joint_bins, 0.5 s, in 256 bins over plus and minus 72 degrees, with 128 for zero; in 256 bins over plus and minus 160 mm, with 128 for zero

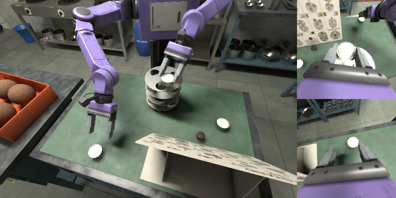R joints 102 36 63 71 -98 -58 -99, 748 -296 128, 65 -19 -74, -28 -96 0, 72. L joints 136 19 51 104 -79 -32 -119, 570 -30 244, 57 -42 -71, -60 -80 -1, 54. Torso joints 690. Camera 979 -84 613, -63 -4 -78, -1 100 -5

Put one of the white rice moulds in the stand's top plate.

117 123 131 107 131 146 103 194 126 126 129 128 126 130 128 119 129
